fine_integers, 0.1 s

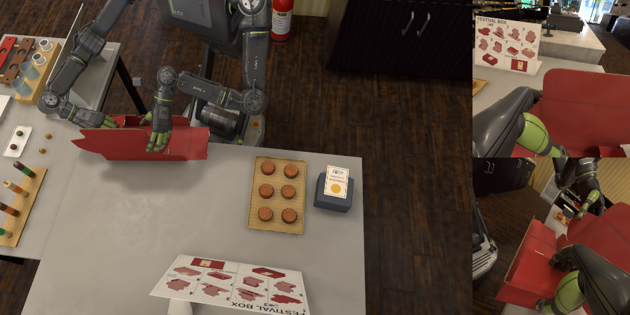R 510 -196 876, -9 20 -98, -20 96 21, 66, tips 15 7 125, 21 87 125, 4 88 126, -12 88 122, -28 90 109. L 519 9 972, 42 -49 -77, -72 -69 4, 93, tips 15 7 124, 21 -101 125, 4 -101 125, -12 -102 122, -27 -99 105. Base. Camera 917 570 2011, -38 -21 -90, -40 91 -4
51013,-19560,87561,3206,-30371,-3160,6558,1508,691,12489,2082,8682,12526,387,8816,12566,-1234,8763,12187,-2770,8958,10911,51860,934,97198,24861,-10426,8765,9332,1470,736,12444,2133,-10100,12510,403,-10093,12545,-1208,-10174,12202,-2742,-9936,10496,0,0,0

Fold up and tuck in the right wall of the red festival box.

51328,-19143,85948,4816,-30513,-2645,4914,1560,2208,12340,2081,7918,12527,384,8355,12455,-1234,8562,12187,-2770,8758,10911,51894,941,97175,24860,-10423,8763,9344,1484,753,12455,2140,-10106,12507,400,-10151,12546,-1211,-10158,12205,-2784,-10066,10421,0,0,1
